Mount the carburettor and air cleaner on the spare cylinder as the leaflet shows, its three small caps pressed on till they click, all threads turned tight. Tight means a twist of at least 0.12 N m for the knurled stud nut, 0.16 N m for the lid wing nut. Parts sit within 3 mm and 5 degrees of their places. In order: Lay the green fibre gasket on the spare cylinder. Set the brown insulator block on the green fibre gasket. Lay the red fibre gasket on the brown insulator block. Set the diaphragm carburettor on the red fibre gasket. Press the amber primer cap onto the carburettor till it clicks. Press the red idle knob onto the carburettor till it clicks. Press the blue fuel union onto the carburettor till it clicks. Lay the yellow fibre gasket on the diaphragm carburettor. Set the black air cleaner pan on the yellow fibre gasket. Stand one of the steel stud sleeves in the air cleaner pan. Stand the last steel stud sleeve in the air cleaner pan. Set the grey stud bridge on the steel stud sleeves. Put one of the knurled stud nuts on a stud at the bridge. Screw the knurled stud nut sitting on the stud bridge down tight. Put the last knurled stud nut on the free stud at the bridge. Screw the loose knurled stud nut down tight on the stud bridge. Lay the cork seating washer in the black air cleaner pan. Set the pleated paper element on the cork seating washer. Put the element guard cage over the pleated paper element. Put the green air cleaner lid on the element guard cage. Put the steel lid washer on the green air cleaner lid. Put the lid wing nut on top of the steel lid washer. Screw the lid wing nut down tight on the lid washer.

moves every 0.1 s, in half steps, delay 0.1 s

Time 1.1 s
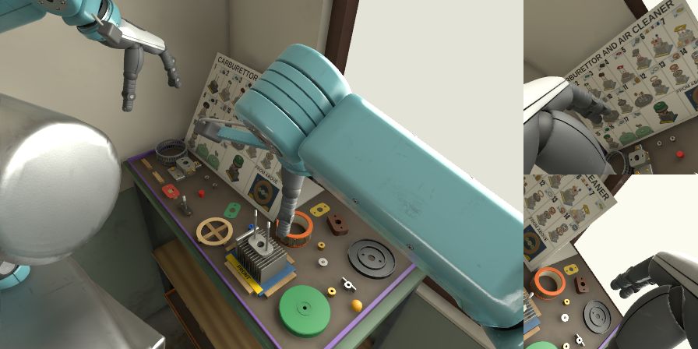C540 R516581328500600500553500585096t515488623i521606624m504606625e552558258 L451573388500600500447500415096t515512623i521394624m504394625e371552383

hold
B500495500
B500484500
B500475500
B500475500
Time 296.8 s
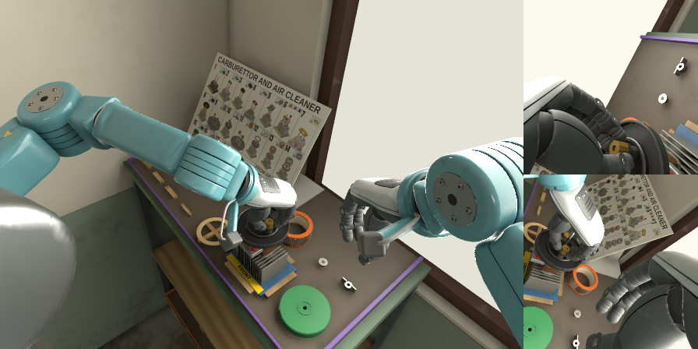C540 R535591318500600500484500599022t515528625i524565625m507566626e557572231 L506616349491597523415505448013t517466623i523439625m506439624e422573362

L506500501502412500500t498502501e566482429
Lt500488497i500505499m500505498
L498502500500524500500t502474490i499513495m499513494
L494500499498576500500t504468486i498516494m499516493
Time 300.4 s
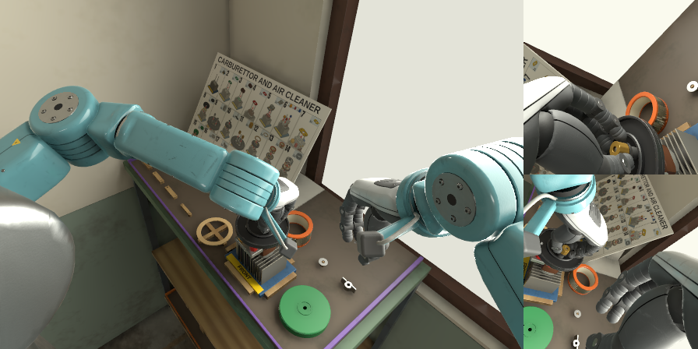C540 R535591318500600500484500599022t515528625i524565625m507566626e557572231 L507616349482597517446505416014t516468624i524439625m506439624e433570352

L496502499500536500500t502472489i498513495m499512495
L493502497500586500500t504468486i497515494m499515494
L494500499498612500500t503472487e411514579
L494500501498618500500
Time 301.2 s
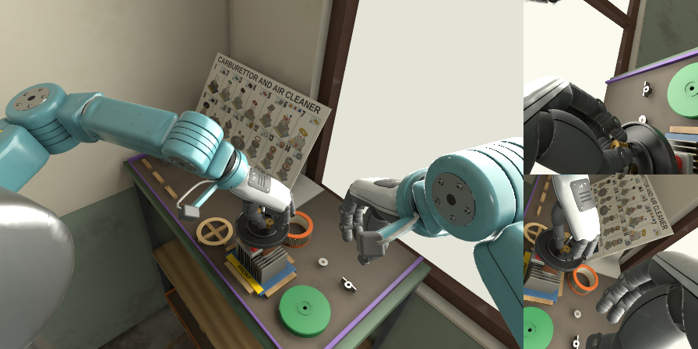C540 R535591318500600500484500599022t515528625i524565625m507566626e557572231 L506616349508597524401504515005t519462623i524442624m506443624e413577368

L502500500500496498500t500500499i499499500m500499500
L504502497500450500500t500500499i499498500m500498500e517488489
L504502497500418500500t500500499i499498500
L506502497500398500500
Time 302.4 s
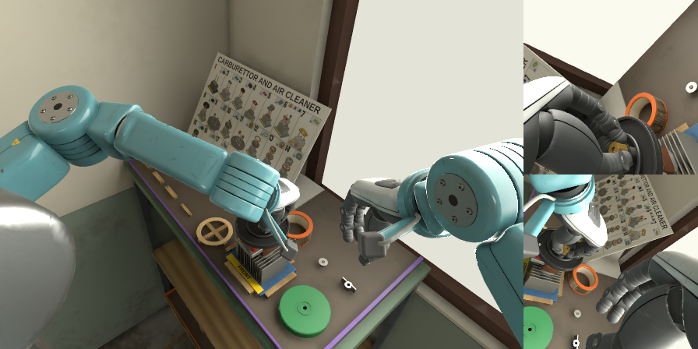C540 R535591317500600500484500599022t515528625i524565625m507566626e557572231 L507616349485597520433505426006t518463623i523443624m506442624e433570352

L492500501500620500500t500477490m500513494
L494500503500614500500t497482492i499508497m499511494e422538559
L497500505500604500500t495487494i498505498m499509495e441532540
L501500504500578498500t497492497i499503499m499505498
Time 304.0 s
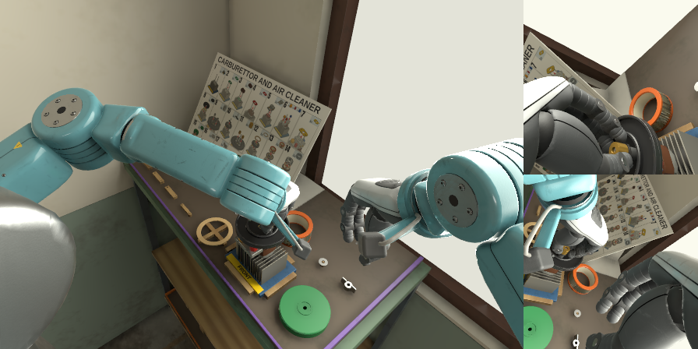C540 R535591318500600500484500599022t515528625i524565625m507566626e557572231 L507616349482597517445505417008t517464623i523441624m506441625e436569349

L492500501500614500500t501474489m499514494
L492500503500620500500t499478490i499509496m500512494e407534576
L494500503500612500500t497481492i498508497e418538560
L499500504500602500500t496485494i499505498m500509496e443536539
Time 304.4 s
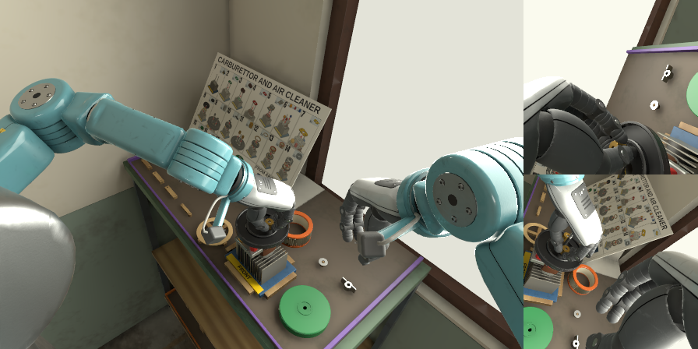C540 R535591318500600500484500599022t515528625i524565625m507566626e557572231 L506616349500597525402504483003t520461623i524443624m506441625e419573364

L501498504498578498500t495488495i499504498m499508496
L503498504497538496500t494490496i499503499m499506497
Lt494491497i499502500m500505498
L504500501500502498500t494492497i500501500m500506497
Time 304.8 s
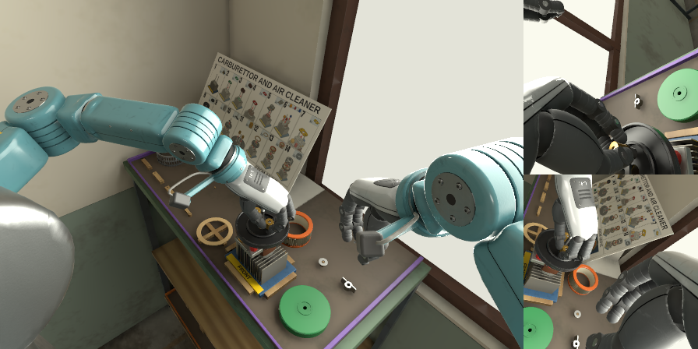C540 R535591318500600500484500599022t515528625i524565625m507566626e557572231 L506616349511597522404505527005t519462623i523443624m505441625e411579370

Lt494490496i500502499
Lt495490496i500501499
L505500503500500500500t497495499m500503499
L505500503500498500500t501500500i500500501m501500500
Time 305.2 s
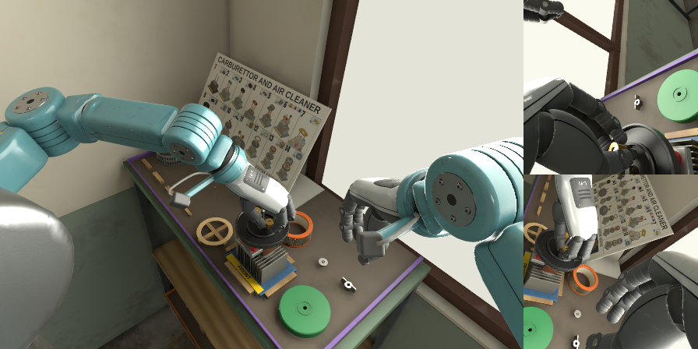C540 R535591318500600500484500599022t515528625i524565625m507566626e557572231 L506616349511597522404505527006t518463623i523443624m506441625e411579370

L504500501500476500500t500501500i500499501m500499500
L502502502500440500500t500501500i500498501m500498500e524486486
L504502499500412500500t499501500i500497500m500498500
L504500499500394498500t500501500
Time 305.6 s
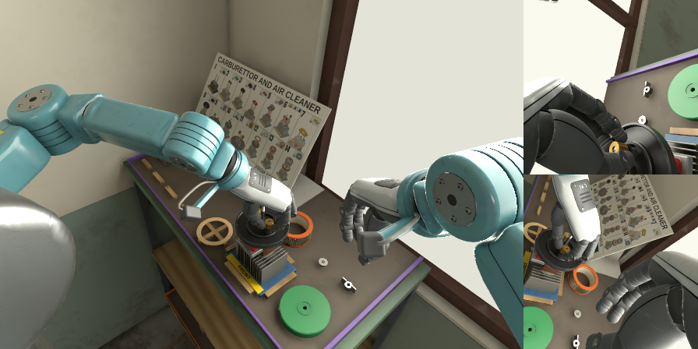C540 R535591318500600500484500599022t515528625i524565625m507566626e557572231 L506616349503597524400504497010t518465624i524441625m506439625e413577368

L506498499502384498500m500499500
L508498501502380500500e596472418
L509500503502392500500t497502501i500498501m500503501e588486419
L504500501502438500500t498494499i500501500m500503499e550498447
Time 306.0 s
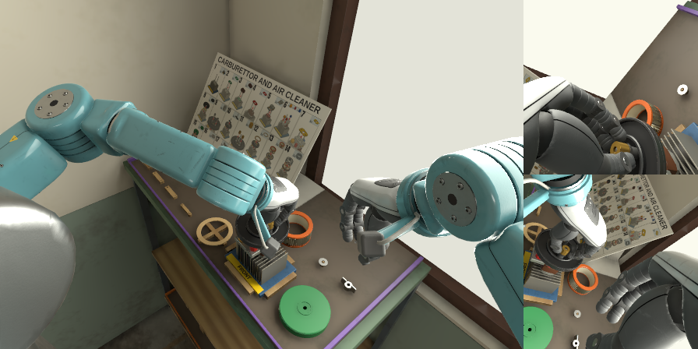C540 R535591318500600500484500599022t515528625i524565625m507566626e557572231 L507616349485597519436505423013t518467624i524439625m506438625e430571356

L500500498500492500500t500481493i499508498m500509496
L496502499500550500500t503469486i498515494m499514492
L494500499500594500500t502473488i498512495m499512494e424502569
L494500499500616500500t501477491i498508497m500511495
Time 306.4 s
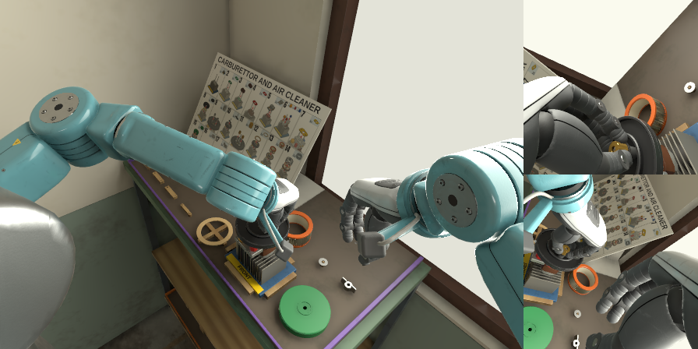C540 R535591317500600500484500599022t515528625i524565625m507566626e557572231 L506616349486597521430505429005t517463623i524443624m506442624e433571353

L494500501500620500500t500479492m500509496
L496498503500612500500t500481492i498507497e424536555
L498500502498602500500t499485494i499506498m500507497
L501498504498572498500t499493498i500503499m500503499
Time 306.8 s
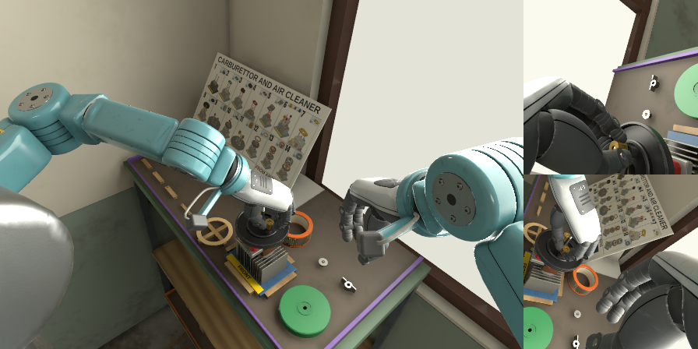C540 R535591318500600500484500599022t515528625i524565625m507566626e557572231 L506616349505597525400504504006t517462623i523442624m506442624e415576367

Lt499500500i501500500m501500500
L504500499500482498500t499501500i500499500m500499500
L504502497500436500500t499501500i500498500m500498500
L504502497500410500500t499501500i499498500
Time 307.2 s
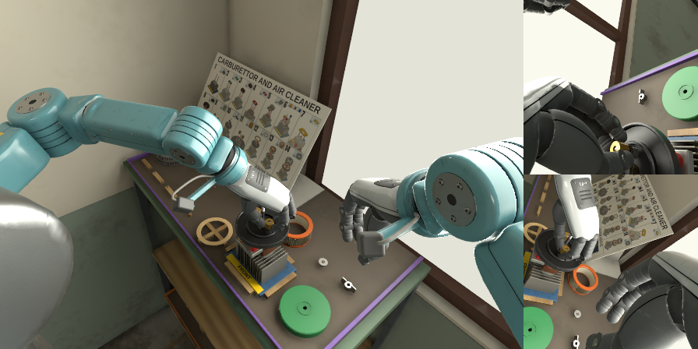C540 R535591318500600500484500599022t515528625i524565625m507566626e557572231 L506616349507597523401505512010t518465624i524441624m506440625e411579370

L506500497500394500500m500498500
L508500499500384500500
L509500503502380500500t501500499
L507498503502394500500t498501500i501501501m500503500e585488422
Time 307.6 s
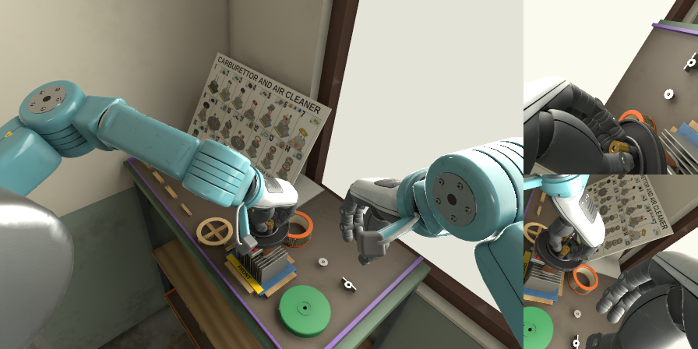C540 R535591318500600500484500599022t515528625i524565625m507566626e557572231 L506616349488597521423504437013t517466624i523439624m506438625e425571360

L504500499502442500500t498501500i501502501
L500500498502498500500t499501501
L496502499500556500500t500494499i500501499m500502499
L493500497498598500500t501485496i499505498m500506497e420506573
